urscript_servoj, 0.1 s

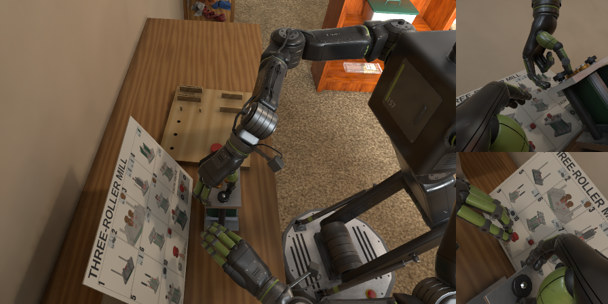R joints 89 2 -92 69 61 -64 54, 585 100 160, -1 0 -100, 94 34 -1, 45, tips 14 15 125, 24 74 125, 6 75 125, -10 40 66, -21 39 59. L joints 28 41 -26 74 138 -45 -87, 581 207 107, 44 -67 -60, -42 43 -80, 96, tips 15 12 123, 21 -106 124, 4 -106 125, -13 -107 122, -28 -104 102. Torso joints 434. Base. Camera 668 555 839, -14 -65 -74, -99 16 5
servoj([1.5587, 0.0397, -1.6042, 1.2086, 1.0633, -1.1201, 0.9477]) # right
rq_move(136) # right
set_thumb([0.014, 0.015, 0.125]) # right
set_index([0.024, 0.074, 0.125]) # right
set_middle([0.006, 0.075, 0.125]) # right
set_ring([-0.010, 0.040, 0.066]) # right
set_little([-0.021, 0.039, 0.059]) # right
servoj([0.4818, 0.7069, -0.4529, 1.2959, 2.4069, -0.7817, -1.5224]) # left
rq_move(0) # left
set_thumb([0.015, 0.012, 0.123]) # left
set_index([0.021, -0.106, 0.124]) # left
set_middle([0.004, -0.106, 0.125]) # left
set_ring([-0.013, -0.107, 0.122]) # left
set_little([-0.028, -0.104, 0.102]) # left
set_torso([0.434])
set_base([0.000, 0.000, 0.0000])

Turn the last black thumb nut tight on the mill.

servoj([1.5560, -0.0180, -1.6010, 1.1626, 1.0543, -1.1282, 0.9589]) # right
rq_move(148) # right
set_thumb([0.015, 0.020, 0.124]) # right
set_index([0.024, 0.075, 0.125]) # right
servoj([0.4819, 0.7070, -0.4516, 1.2928, 2.4084, -0.7847, -1.5236]) # left
set_base([0.000, 0.000, -0.0004])
